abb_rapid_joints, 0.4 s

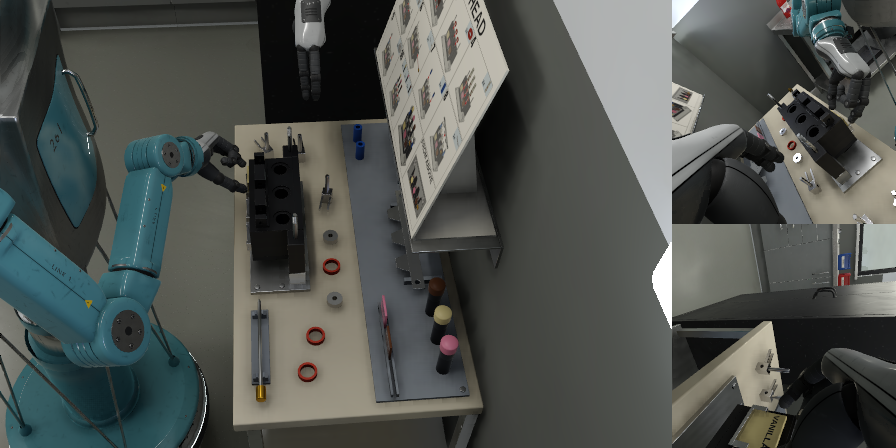R joints 32 14 -71 116 4 -63 -22, 376 82 110, 67 0 -75, 0 100 1, 29, tips 15 16 124, 15 77 125, 6 43 74. L joints 68 44 -54 79 100 -84 -62, 509 226 217, 0 0 -100, 0 100 0, 96, tips 15 12 123, 21 -106 124, 4 -106 125. Torso joints 359. Base. Camera 447 -846 1075, 7 64 -77, 100 -9 2
T_ROB_R: MoveAbsJ [32.4,14.2,-71.2,116.2,3.8,-63.1,-21.7], vmax, fine, tool0;
T_ROB_R: g_MoveTo 29.4;
T_ROB_R: Set_thumb [14.7,15.9,124.4];
T_ROB_R: Set_index [15.1,77.2,125.5];
T_ROB_R: Set_middle [6.4,43.4,73.8];
T_ROB_L: MoveAbsJ [68.1,43.8,-54.3,79.2,100.4,-83.8,-61.6], vmax, fine, tool0;
T_ROB_L: g_MoveTo 96.0;
T_ROB_L: Set_thumb [15.2,12.0,123.1];
T_ROB_L: Set_index [21.2,-105.7,124.2];
T_ROB_L: Set_middle [4.1,-106.2,125.3];
Set_torso [358.5];
Set_base [0.0,0.0,0.0];

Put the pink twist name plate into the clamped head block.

T_ROB_R: MoveAbsJ [38.6,14.7,-65.7,125.5,13.3,-74.6,-23.0], vmax, fine, tool0;
T_ROB_R: g_MoveTo 29.8;
T_ROB_R: Set_thumb [14.8,15.9,124.4];
T_ROB_R: Set_index [15.1,76.9,125.5];
T_ROB_R: Set_middle [6.4,43.5,73.9];
Set_base [-0.2,0.0,0.0];
